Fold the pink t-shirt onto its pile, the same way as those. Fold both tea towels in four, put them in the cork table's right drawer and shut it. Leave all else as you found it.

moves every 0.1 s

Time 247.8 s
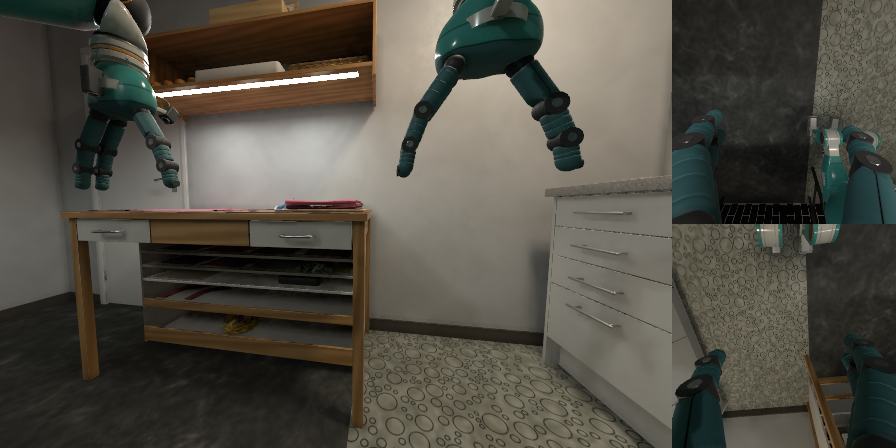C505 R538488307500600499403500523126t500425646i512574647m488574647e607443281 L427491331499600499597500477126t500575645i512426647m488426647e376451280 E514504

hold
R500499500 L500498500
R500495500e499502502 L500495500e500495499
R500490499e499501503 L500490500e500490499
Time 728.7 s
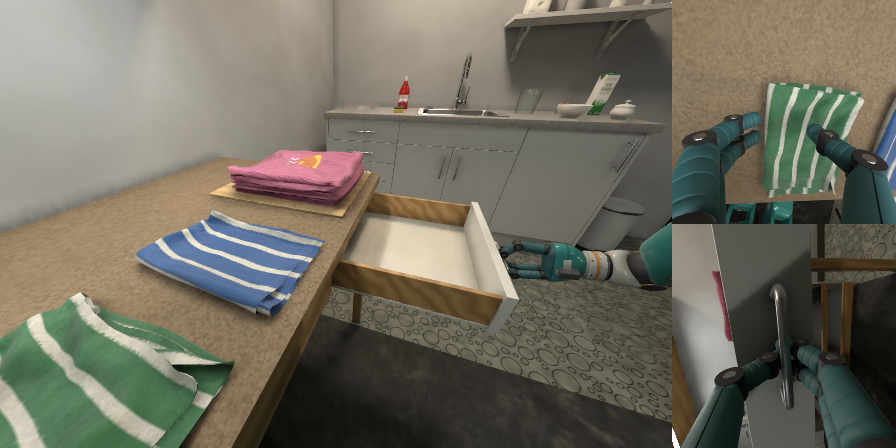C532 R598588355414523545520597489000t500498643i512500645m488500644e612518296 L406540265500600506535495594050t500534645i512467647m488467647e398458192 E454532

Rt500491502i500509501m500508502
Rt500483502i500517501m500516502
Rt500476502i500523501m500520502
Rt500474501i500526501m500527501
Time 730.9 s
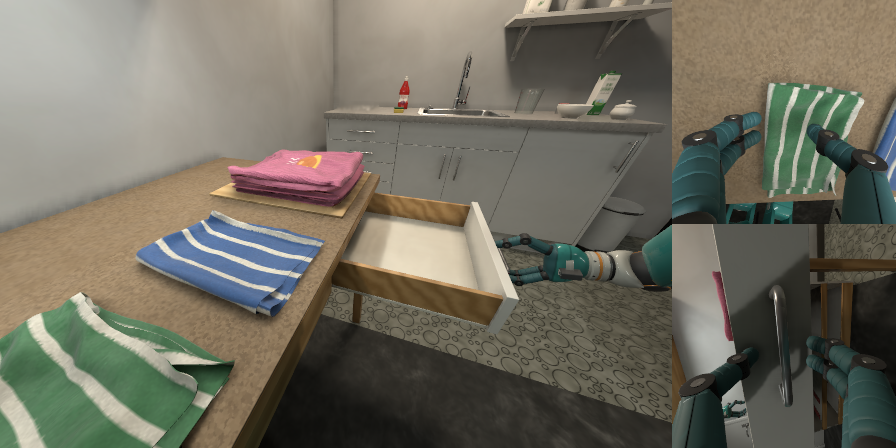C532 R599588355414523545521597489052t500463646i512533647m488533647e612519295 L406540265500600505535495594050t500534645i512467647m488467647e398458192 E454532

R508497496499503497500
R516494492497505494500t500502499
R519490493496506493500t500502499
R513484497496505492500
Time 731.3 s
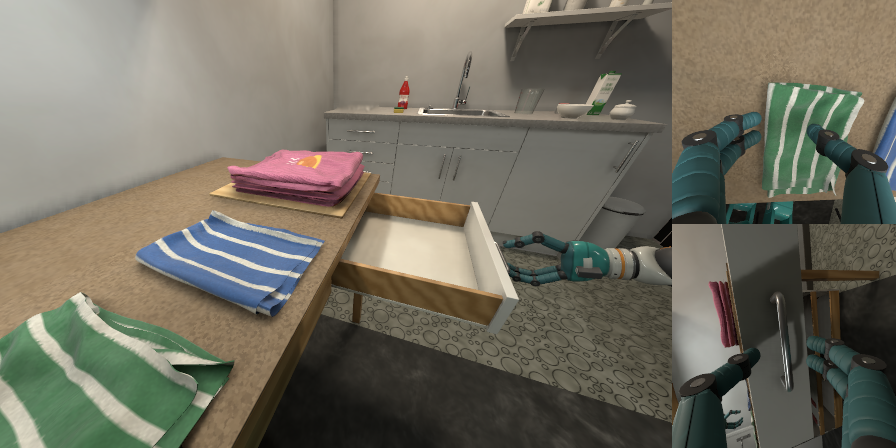C532 R606585352420533550528594482050t500465645i512533647m488533647e619505299 L406540265500600505535495594050t500534645i512467647m488467647e398458192 E454532

R506475502495505492500t500501500
R503468506494504492500
R503464507494504491500
R503466507494504492500
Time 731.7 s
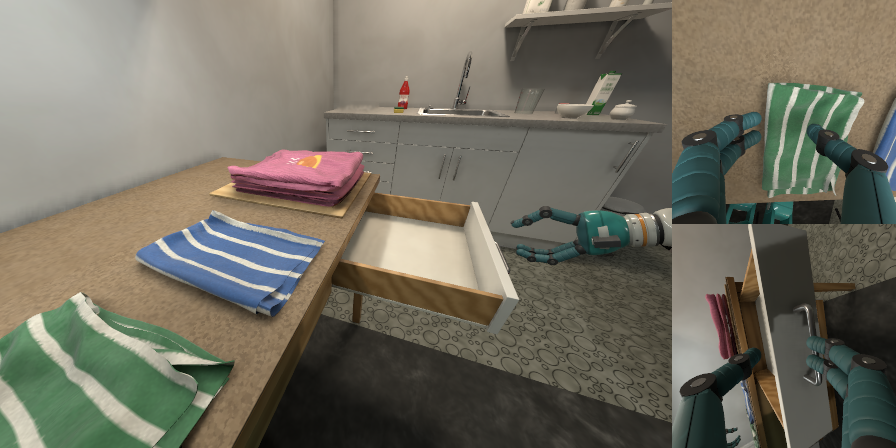C532 R608571355429547552538588473050t500466645i512533647m488533647e622479306 L406540265500600505535495594050t500534645i512467647m488467647e398458192 E454532

R501471506494504493500
R493477509495503494500
R485481512496502495500
R476484515497502496500
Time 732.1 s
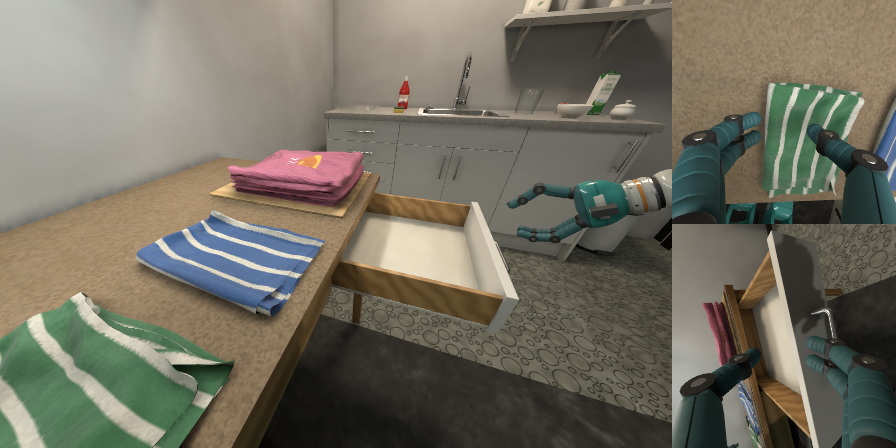C532 R604562359436557552545582464050t500466645i512533647m488533647e619461310 L406540265500600505535495594050t500534645i512467647m488467647e398458192 E454532

R470485517497502497500
R468488518497501497500
R468491517497501496500
R469494514
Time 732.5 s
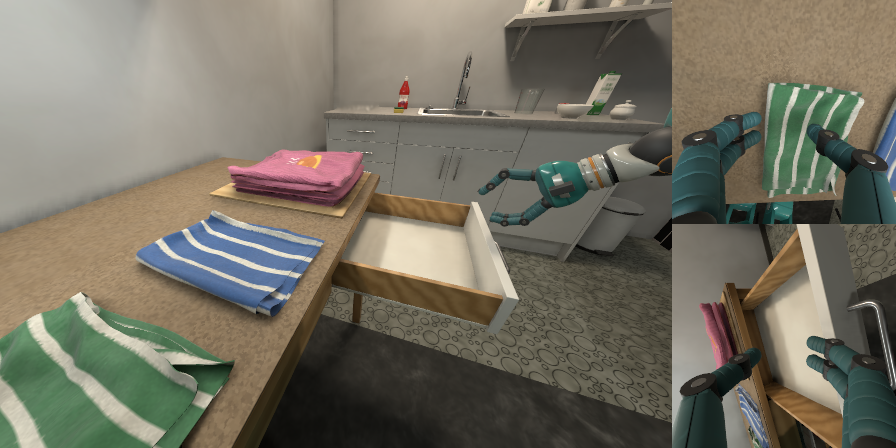C532 R589557366440562550548578460050t500466645i512533647m488533647e615452311 L406540265500600505535495594050t500534645i512467647m488467647e398458192 E454532

R470495512500501500500
R470497509
R470498506
R468498504501500501500
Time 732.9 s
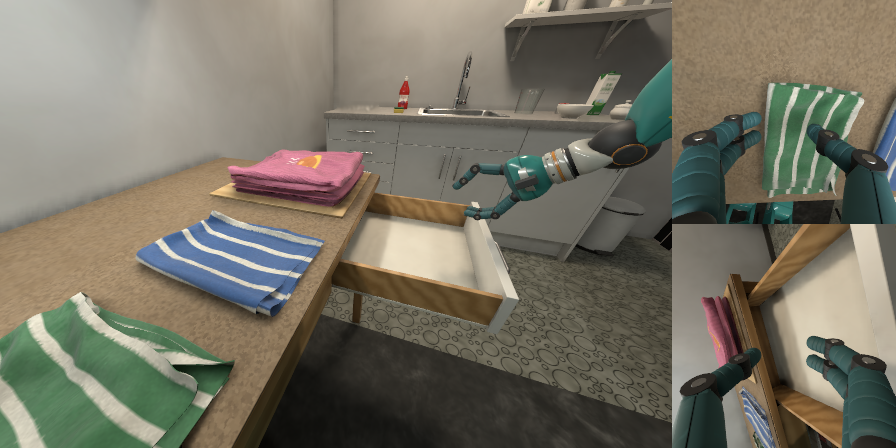C532 R576556370440562551547578460050t500466645i512533647m488533647e613450312 L406540265500600505535495594050t500534645i512467647m488467647e398458192 E454532

R467498503
R466498501501500501500
R469499500
R481500500
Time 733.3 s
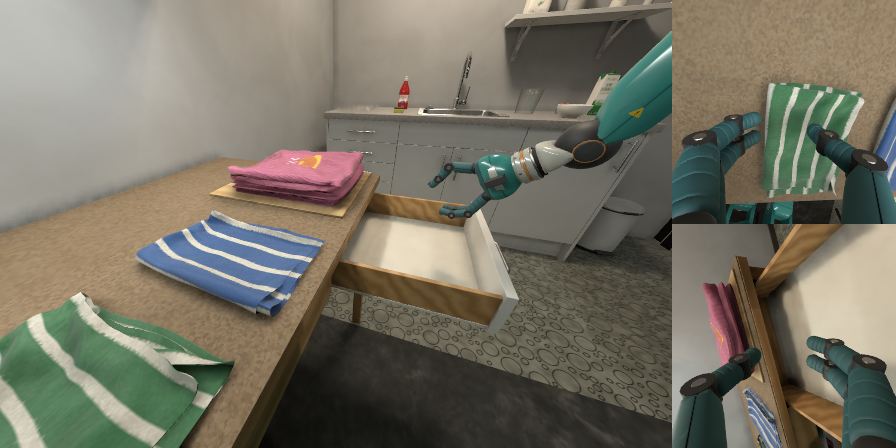C532 R562555370440561552546579461050t500466645i512533647m488533647e613452312 L406540265500600505535495594050t500534645i512467647m488467647e398458192 E454532

R493500500
hold
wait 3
R501500500
R501500501
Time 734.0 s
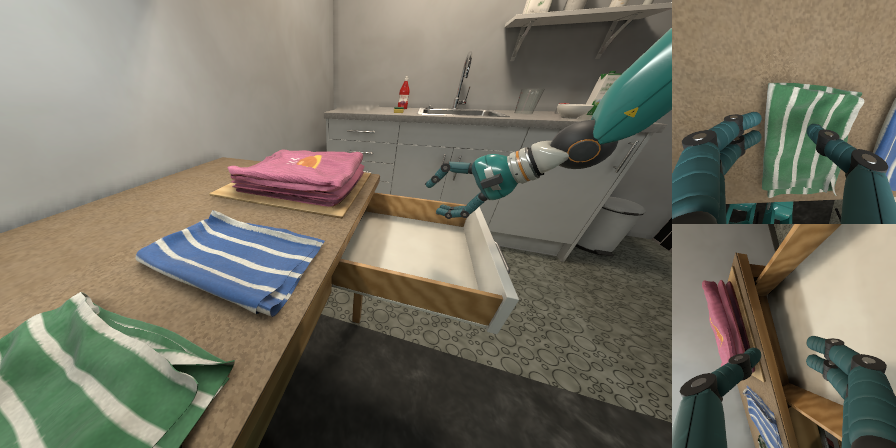C532 R562555370440561552546579461050t500466645i512533647m488533647e613452313 L406540265500600505535495594050t500534645i512467647m488467647e398458192 E454532

hold
R500500500
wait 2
R481498496500501500500
R462497492499502499500
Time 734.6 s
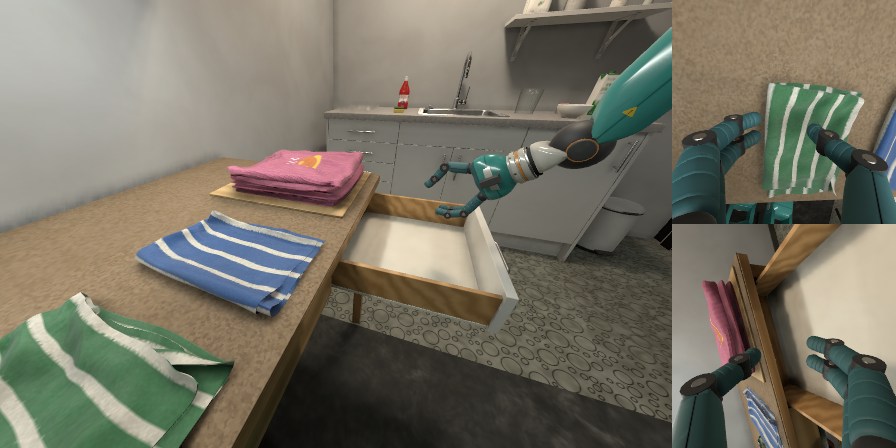C532 R558555370440561552546580461050t500466645i512533647m488533647e612452313 L406540265500600505535495594050t500534645i512467647m488467647e398458192 E454532

R456496489498502498500
R458494487498502498500
R460493485498502498500
R463493483498502498500
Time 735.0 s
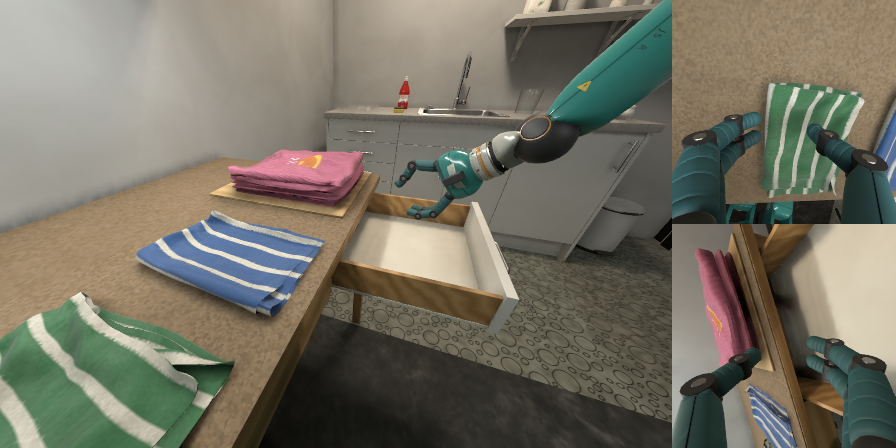C532 R540553364443564552547577457050t500466645i512533647m488533647e611454314 L406540265500600505535495594050t500534645i512467647m488467647e398458192 E454532

R467492482498504496500
R471492482497506495500
R473490481495507493500
R471487478494509492500
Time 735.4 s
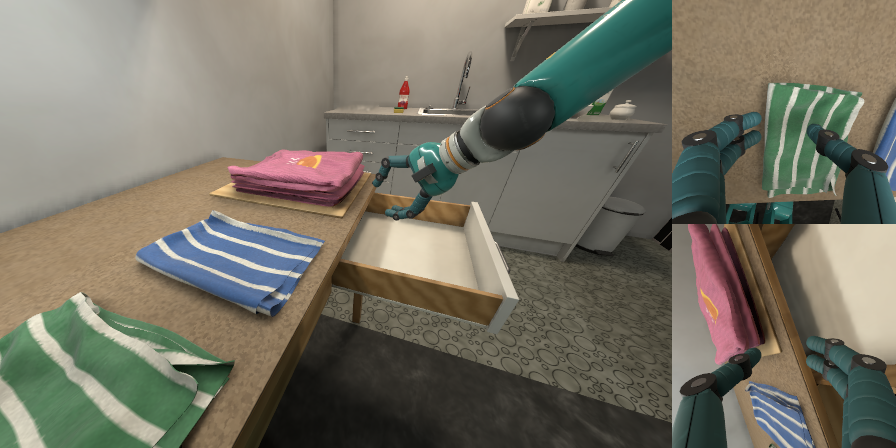C532 R526548356452570553548571449050t500466645i512533647m488533647e609457317 L406540265500600505535495594050t500534645i512467647m488467647e398458192 E454532

R470485474493510491500e482513515
R470485471493510490500e475515520
R470487470492510491500e468521522
R471489470492511492500
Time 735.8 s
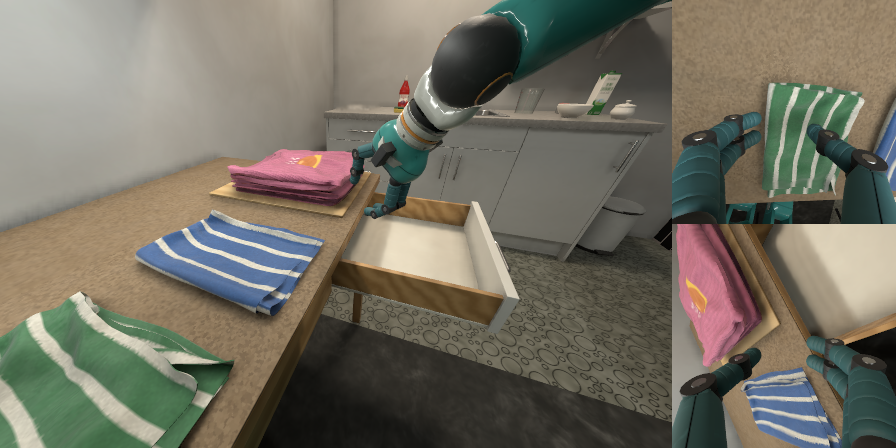C532 R513541343470581551549559436050t500466645i512533647m488533647e598463325 L406539265499600506535495594050t500534645i512467647m488467647e398458191 E454532

R474497469492512493500
R474495470492513496500
R475497470491513498500
R476498469491513499500
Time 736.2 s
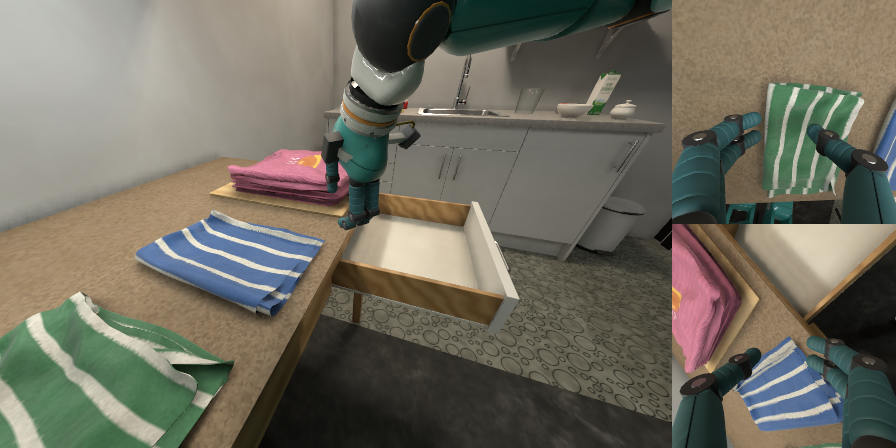C532 R503540329485589543540546420050t500466645i512533647m488533647e579475333 L406540265500600505535495594050t500534645i512467647m488467647e398458192 E454532

R477499469491514499500e455513507
R477499469491514499500e455510504
R477499469491514498500
R478499468491513498500
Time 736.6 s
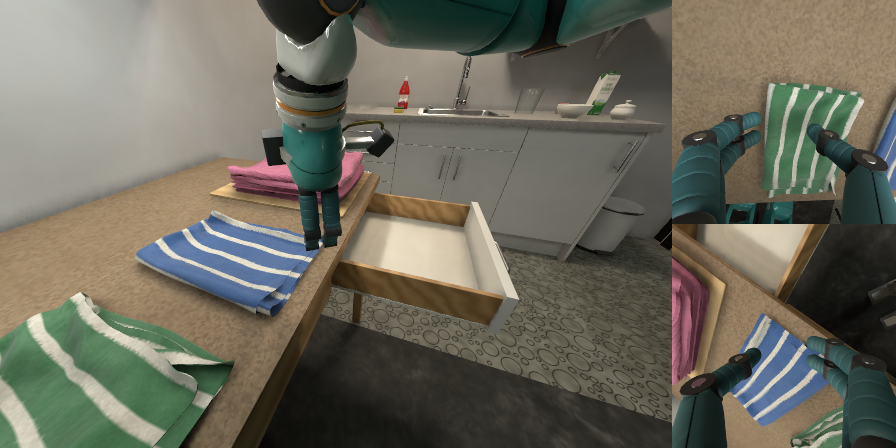C532 R493540315495594533522533408050t500466645i512533647m488533647e559482335 L406540265500600505535495594050t500534645i512467647m488467647e398458192 E454532

R478499468491513499500e460509496
R477500468491513499500e461501495
R477500468491513499500e462497494
R476500468491513499500e464494493
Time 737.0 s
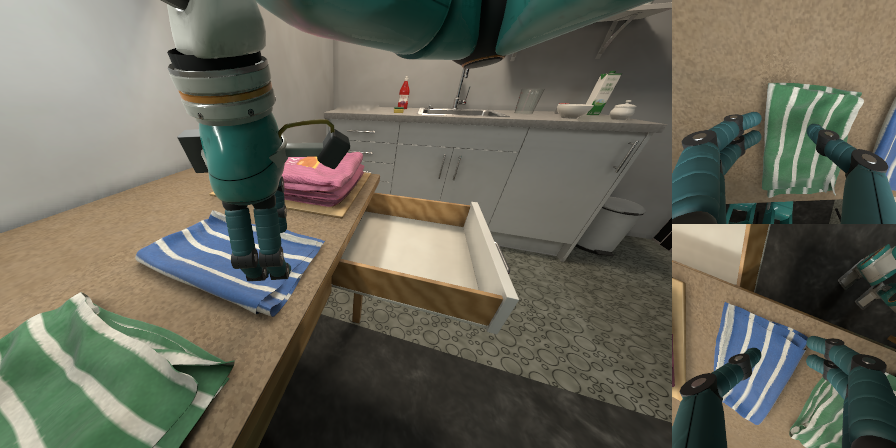C532 R483540300502598520504520402050t500466645i512533647m488533647e542483333 L406540265500600506535495594050t500534645i512467647m488467647e398458192 E454532

R476500467492512500500e465499491
R476500466495510501500e466505488
R475501465497509502500 L500501500
R474500465498508502500 L500501500500500499500
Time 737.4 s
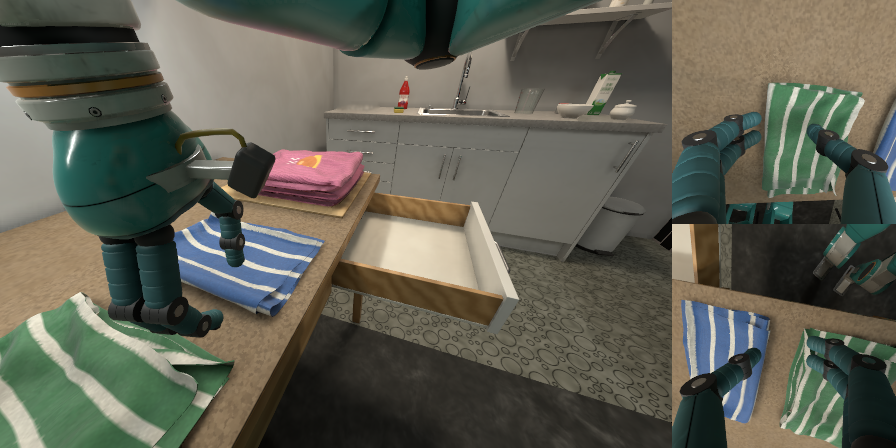C532 R472540285505599512487512402050t500466645i512533647m488533647e526484327 L406540265500600505535495594050t500534645i512467647m488467647e398458192 E454532

R474502465498508502500e466497483 L500502499
R474503465497508503500e467493482 L500503499
R475503465497508503500 L500503499
R477504465497509502500 L501505499499500499500
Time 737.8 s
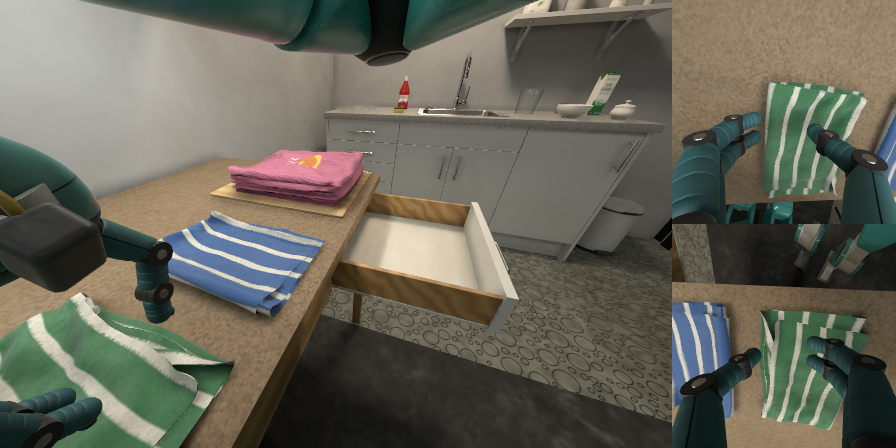C532 R461541269503600508475508404050t500466645i512533647m488533647e511484319 L406541265501600505535495594050t500534645i512467647m488467647e398459192 E454532

R478504465498508502500 L501505500
R479506465498506502500 L501507500
R481511465 L500511499
R483518466 L501517498
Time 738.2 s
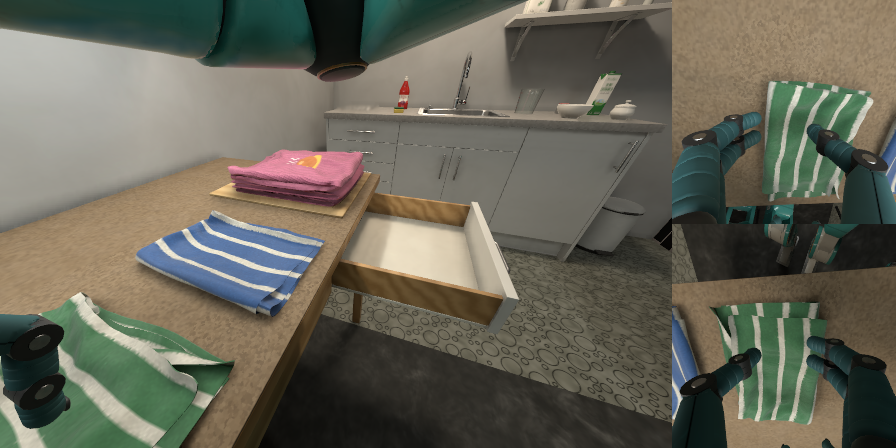C532 R452544254502600505466505406050t500466645i512533647m488533647e500488307 L406545264502600504535495594050t500534645i512467647m488467647e398461192 E454532

R486518473 L501516498
R493510487 L500509499
R499502498500501501500
hold
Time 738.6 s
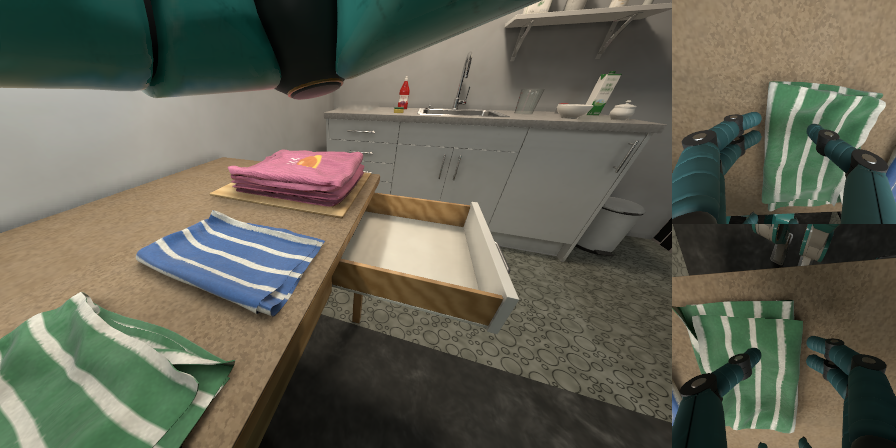C532 R448549247501600505465505406050t500466645i512533647m488533647e495490301 L406549264502600505535495594050t500534645i512467647m488467647e398463192 E454532

R501500501500500500500
R500500500 E505501
E525504
E556509
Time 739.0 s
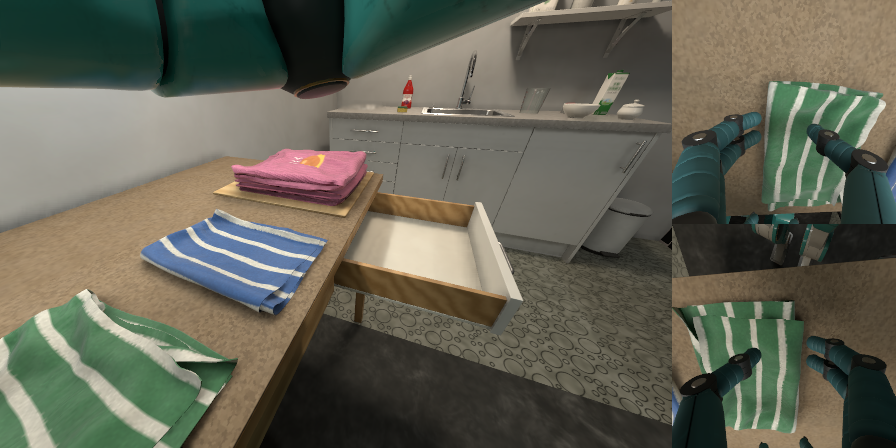C532 R449549248501600505463505407050t500466645i512533647m488533647e498490301 L407549267502600505537495593050t500534645i512467647m488467647e397463196 E456532

E590514
E618518
E636521
E642522
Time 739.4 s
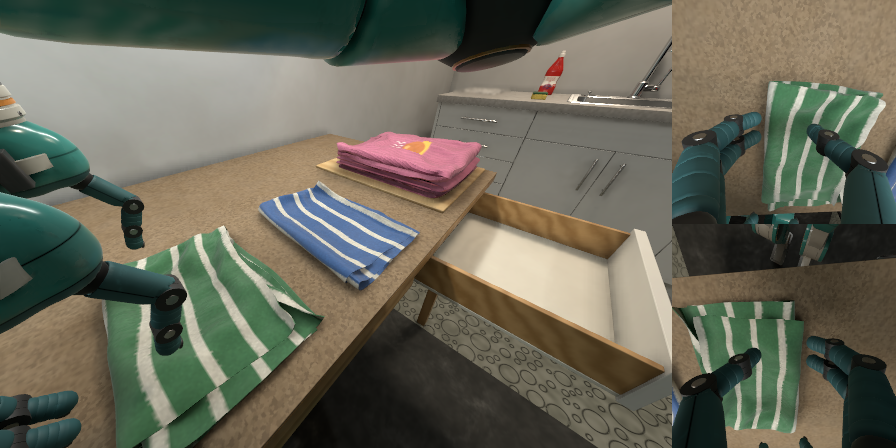C536 R464547270503600504426505433050t500466645i512533647m488533647e531489296 L435547305504600503574495567050t500534645i512467647m488467647e394461245 E482536

E635521
E616518
E586513
hold
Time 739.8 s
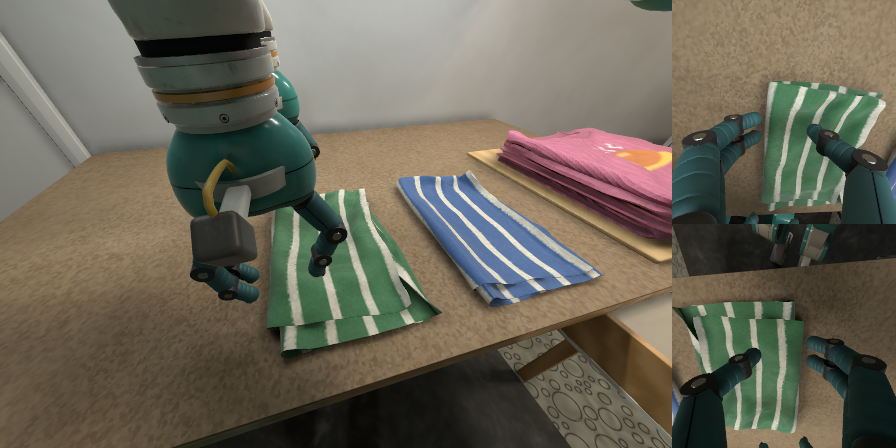C541 R490545284505600501402505480050t500466645i512533647m488533647e561487272 L483546329505600501598495520050t500534645i512467647m488467647e418460298 E513541

hold
hold
hold
hold
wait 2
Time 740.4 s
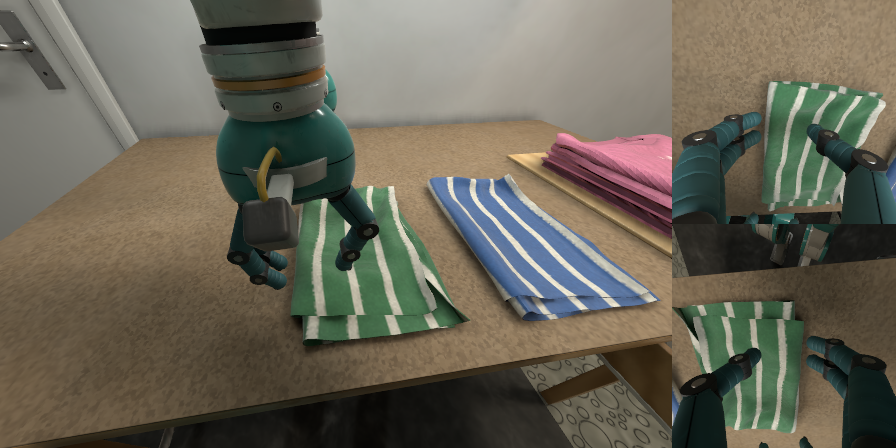C542 R495545285505600501401505488050t500466645i512533647m488533647e564487267 L491545330505600501599495512050t500534645i512467647m488467647e423459305 E517541

R500504500t500496500i500504500m500504500 L500505500500500499500
R499509500500500499500 L499509501
R499511500t500497500m500503500 L499511501500500499500
R500510500500500499500 L499511501
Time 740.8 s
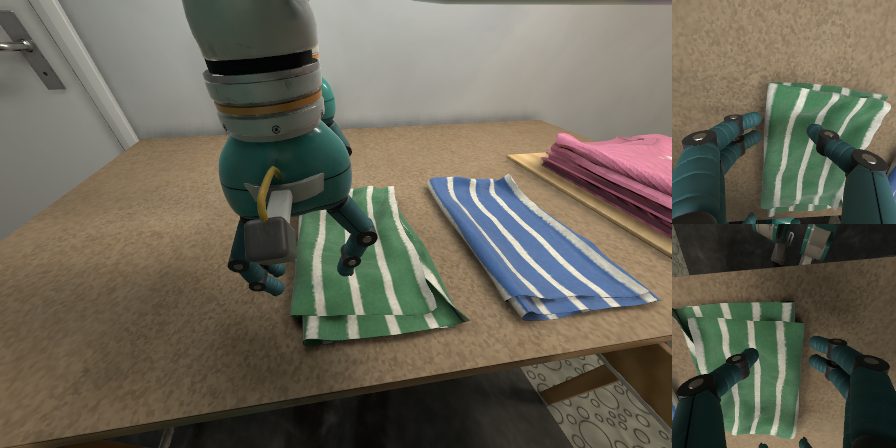C542 R495548285506600501401506488056t500463645i512536647m488536647e564488267 L491548330506600501599494512050t500534645i512467647m488467647e423461305 E517541

R500510500 L499511501500500499500
R499511500500500499500 L499511502
R499511500 L499511502500500499500
R500510500500500499500 L499511501
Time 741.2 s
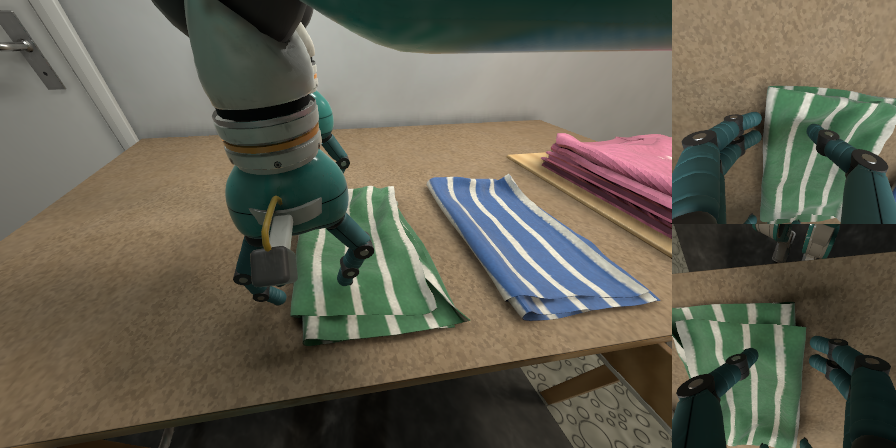C542 R494553285507600501401507488056t500463645i512536646m488536647e562490267 L490553331507600501599493512050t500534645i512467647m488467647e423464305 E517541

R500510500500500499500 L499511501500500499500
R500510500500500499500 L499510501500500499500
R500506500 L500506500
L500502500501500499500
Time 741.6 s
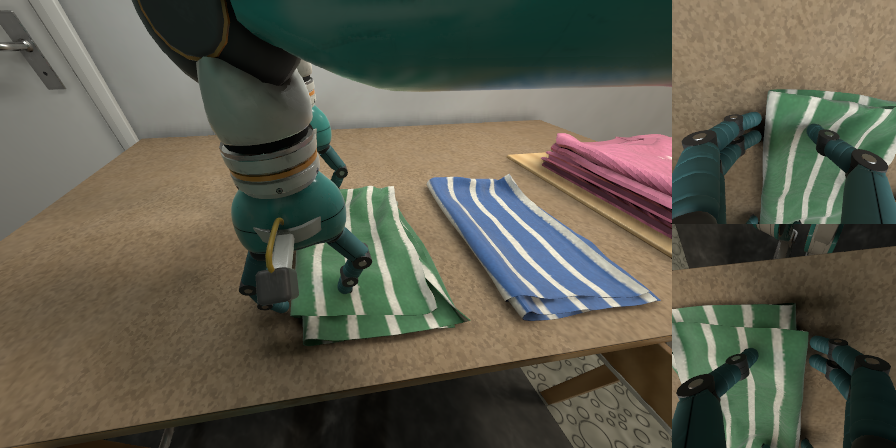C542 R495557285509600501401509488056t500463645i512536646m488536647e561492266 L490557331509600500599492512050t500534645i512467647m488467647e423467305 E517541

L500500500
L500500500500500500500
hold
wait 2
L501499501
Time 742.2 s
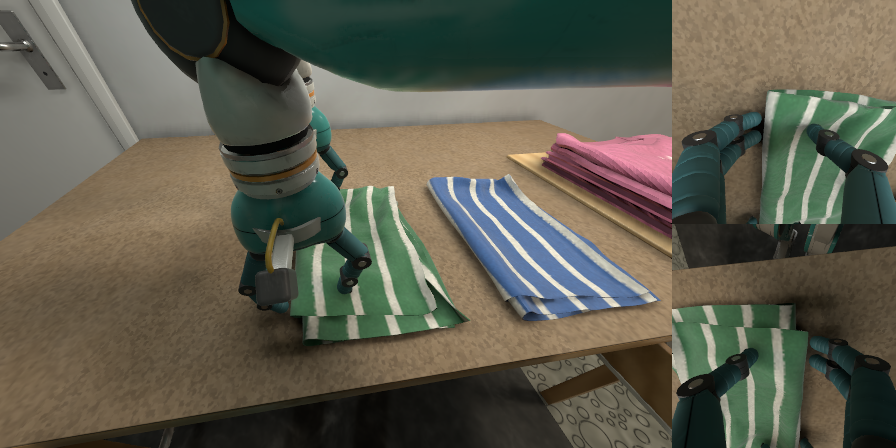C542 R494556285509600501401509488056t500463645i512536646m488536647e561492266 L490557331509600501599491512050t500534645i512467647m488467647e423467305 E517541

hold
hold
hold
R500501500 L500501500
R500503500 L500503500
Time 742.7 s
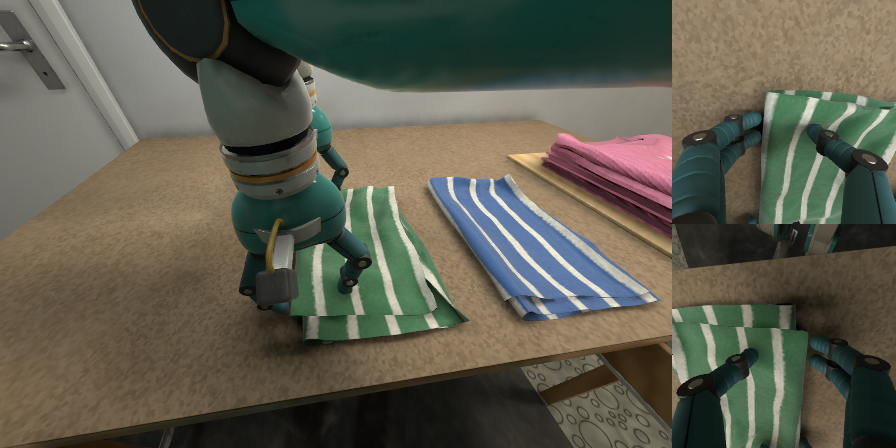C542 R495557285509600501401509488056t500463645i512536646m488536647e561492266 L490557331509600501599491512050t500534645i512467647m488467647e423467305 E517541

R500504500 L500505500
R500504500 L500505500
R500503500 L500504500
R500502500 L500504500
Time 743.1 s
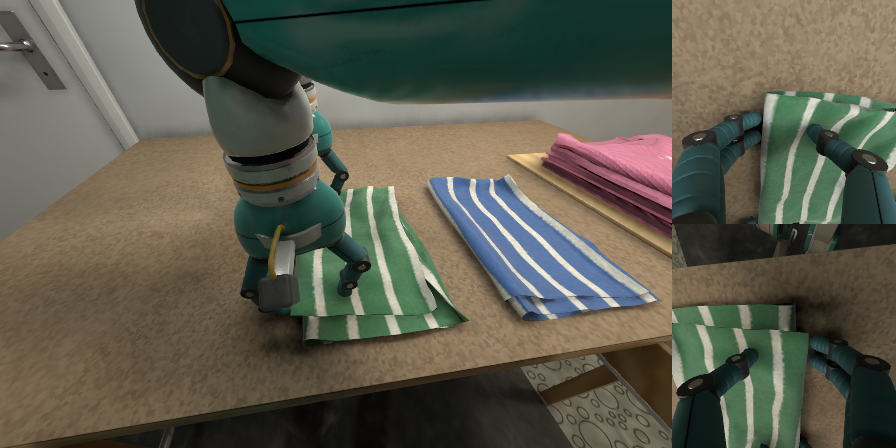C542 R494558285508600501401508488056t500463645i512536646m488536646e561493266 L490559331509600501599491512050t500534645i512467647m488467647e423468305 E517541

R500503500
Rm500501500 L499503500
R501502500
L500502500
Rm500502501 Li500499500
hold
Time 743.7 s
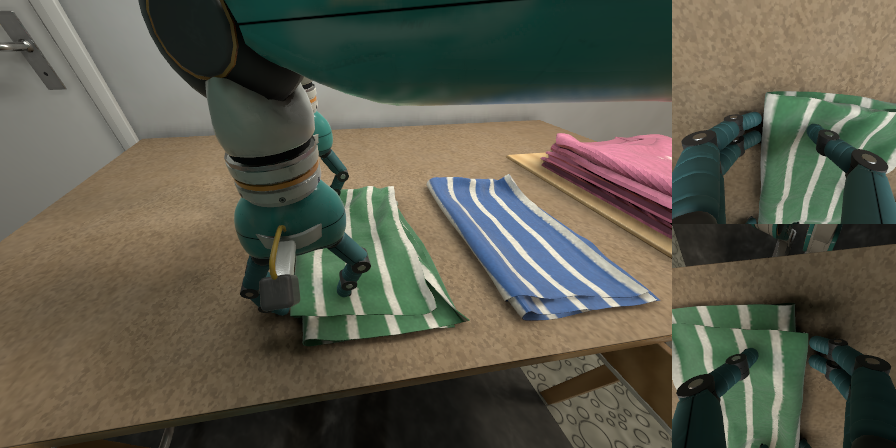C542 R494558285508600501401508488056t500463645i512536646m488536646e562493266 L490559331508600501599491512050t500534645i512467646m488467646e424468305 E517541

Ri500502501
Rm500503501
Ri500502501
R501502500t500505500i500495500m500496500 Lt500495500i500504500m500505500
R502501500m500495500 L501502500
R504501501t500505500i500495500 L502501500t500495500i500505500
R505501501t500505500i500495500m500495500 L504501500t500495500i500505500
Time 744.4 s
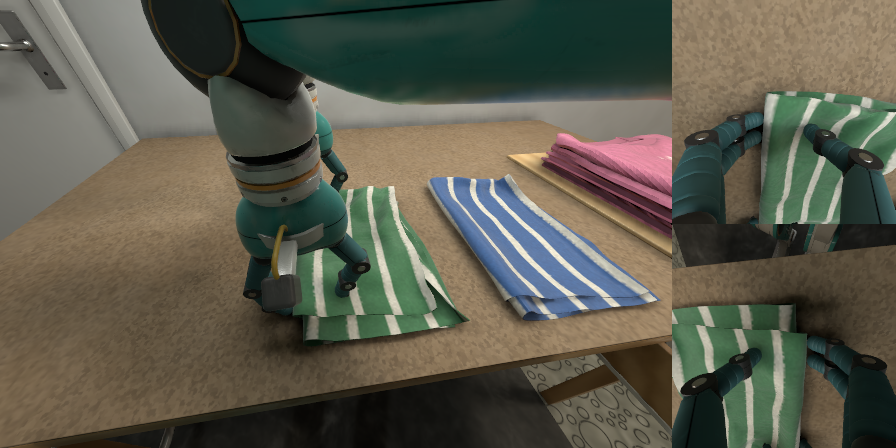C542 R495558285508600501401508488049t500467645i512532646m488534647e562493266 L491559331508600501599492512043t500530645i512471646m488468646e424468305 E517541

R505501501t500505500i500495500m500495500 L504501500t500495500i500505500m500505500
R504501501t500505500i500495500m500495500 L504501500t500495500i500505500
R504502501t500505500i500495500m500495500 L504501500t500495500i500505500m500505500
R504502501t500505500i500495500m500495500 L504502501t500495500i500505500m500505500
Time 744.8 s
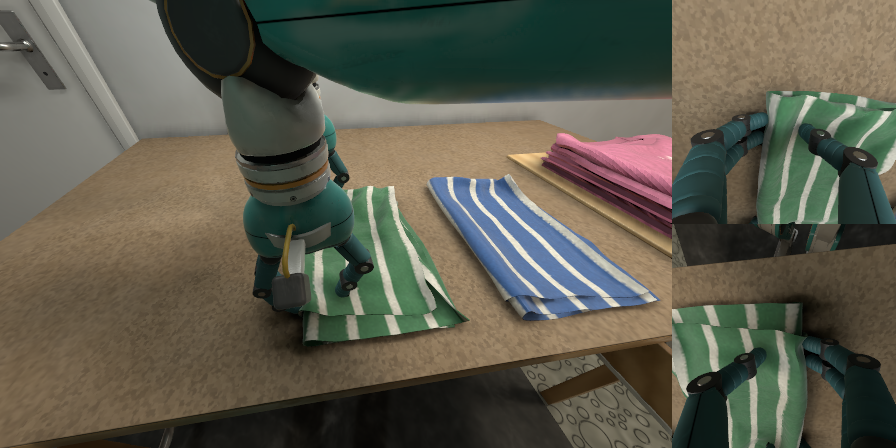C542 R496558285508600501401508488039t500473645i512527646m488531647e563493266 L492559331509600501599491512033t500524645i512476646m488471646e425468305 E517541

R504501500t500505500i500495500 L503502501t500495500i500505500
R504501500t500505500i500495500m500495500 L503501500t500495500i500505500m500505500
R504502501t500505500i500495500m500495500 L504502500t500495500i500505500
R504502501t500505500i500495500m500495500 L503502501t500495500i500505500m500505500
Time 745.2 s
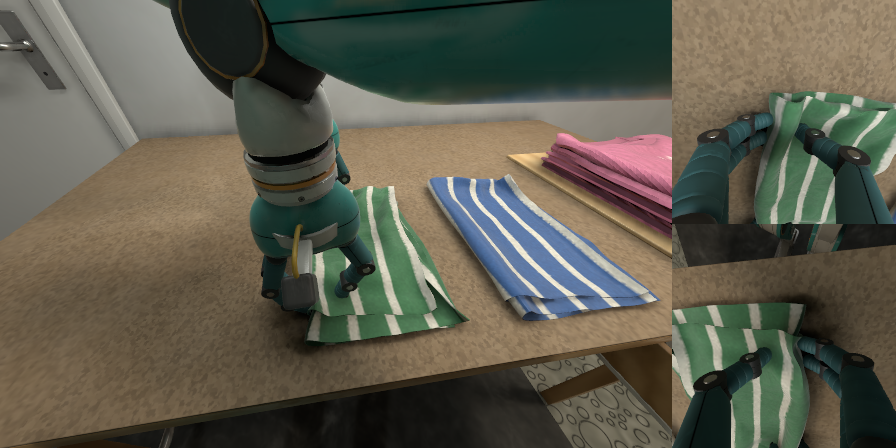C542 R498558285508600501401508488030t500478645i512522647m488529647e564493266 L493559331509600501599491512024t500518645i512481647m488474646e426469305 E517541

R504501501t500505500i500495500 L503502501t500495500i500505500
R505501501t500505500i500495500m500494500 L503502500t500495500i500506500m500505500
R504502501t500505500i500495500m500494500 L504502500t500494500
R504502501t500505500i500494500 L504502500t500494500i500507499m500505500
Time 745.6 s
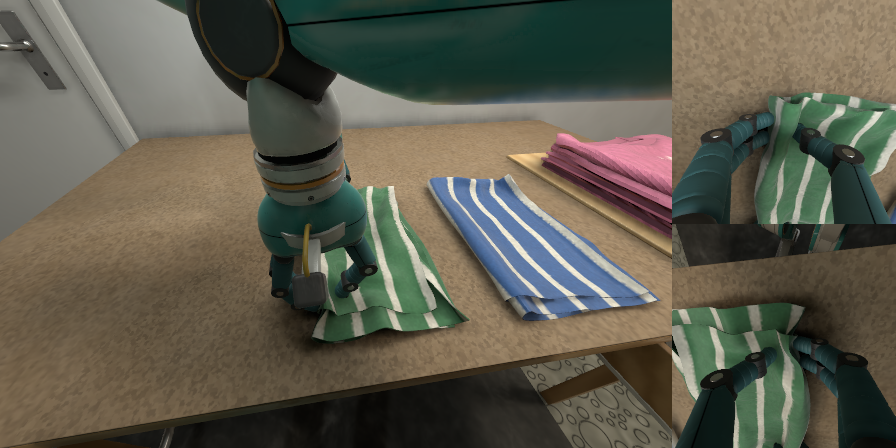C542 R499558285508600501401508488020t500484645i512517647m488525647e566493265 L494559332509600501599491512017t500514646i512482648m488477647e427469305 E517541

R504502501t500505500i500494500m500494500 L504502500t500494500i500508499m500505500
R504501501t500505500i500494500m500494500 L503501500t500494499i500507499m500505500
R505502501t500505500i500493499 L503502500t500494500i500506500m500506500
R504501500t500505500i500493499m500494499 L503502501t500494499i500507499m500506499
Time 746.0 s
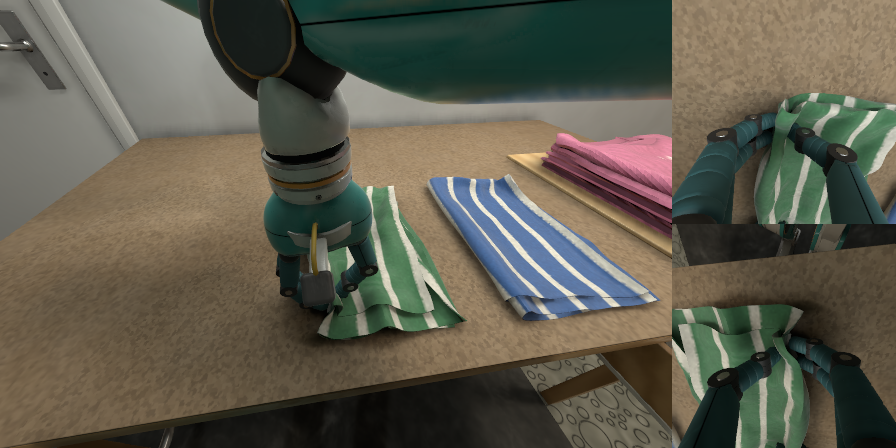C542 R500558286508600501401508488010t500489646i512513647m488521647e567492265 L496559332509600501599491512008t500509646i512487648m488481647e428469306 E517541

R503501500t500505500i500493499m500493499 L502502500t500499499i500503499m500506499
R502502501t500506499i500493499m500494499 Lm500506499
Rt500506500i500495499m500494500 L500502500m500506500
Rt500501499i500497499m500494500 Lm500505500
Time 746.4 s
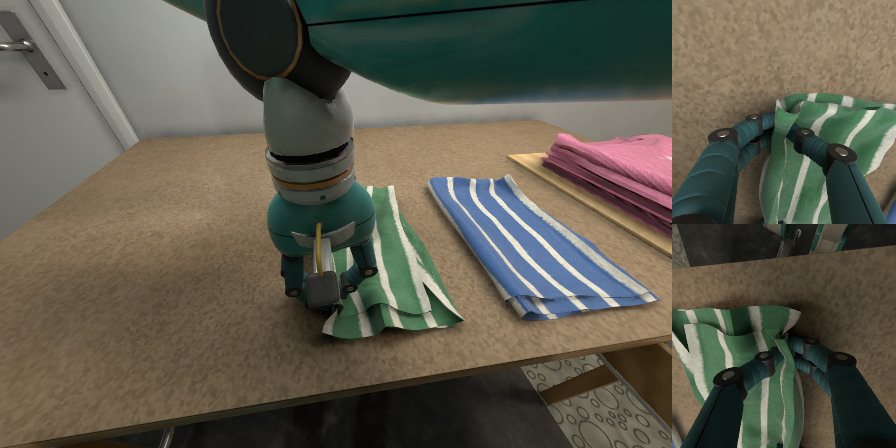C542 R501558286508600501401508488004t500493646i512511648m488517647e567492265 L496559332509600501599491512005t500508645i512487648m488486647e428469306 E517541

Rt500501499m500494500 Lm500505500
R501502501m500492499 Lm500507499
Rm500492499
Rm500492499 Lt500496498i500506498m500505498
